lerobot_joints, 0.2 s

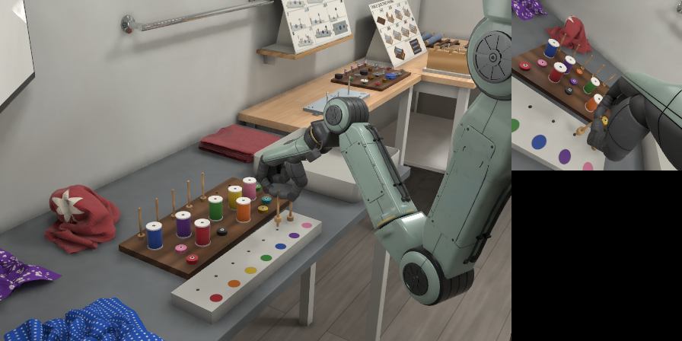R joints -2 7 126 16 -93 -19, 561 91 109, 8 2 -100, 89 46 8, 0, tips 22 45 128, 25 64 130, 8 54 76, -14 52 67. Torso joints 570. Base. Camera -435 684 701, 80 -43 -41, -47 -88 1
{"j1.pos": -2.0, "j2.pos": 6.7, "j3.pos": 126.0, "j4.pos": 15.8, "j5.pos": -93.4, "j6.pos": -19.0, "grip.pos": 0, "thumb_x.pos": 22.1, "thumb_y.pos": 45.1, "thumb_z.pos": 127.6, "index_x.pos": 25.0, "index_y.pos": 64.2, "index_z.pos": 129.8, "middle_x.pos": 8.4, "middle_y.pos": 53.7, "middle_z.pos": 75.9, "ring_x.pos": -13.8, "ring_y.pos": 52.2, "ring_z.pos": 67.0, "t1.pos": 569.6, "forward.pos": 0.0, "left.pos": 0.0, "turn_left.pos": 0.0}

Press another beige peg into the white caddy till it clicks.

{"j1.pos": -2.0, "j2.pos": 6.8, "j3.pos": 125.8, "j4.pos": 15.8, "j5.pos": -93.5, "j6.pos": -19.0, "grip.pos": 0, "thumb_x.pos": 22.8, "thumb_y.pos": 50.3, "thumb_z.pos": 125.3, "index_x.pos": 26.1, "index_y.pos": 58.1, "index_z.pos": 126.6, "middle_x.pos": 8.4, "middle_y.pos": 53.8, "middle_z.pos": 75.8, "ring_x.pos": -13.8, "ring_y.pos": 52.3, "ring_z.pos": 67.1, "t1.pos": 569.6, "forward.pos": 0.1, "left.pos": 0.0, "turn_left.pos": 0.0}
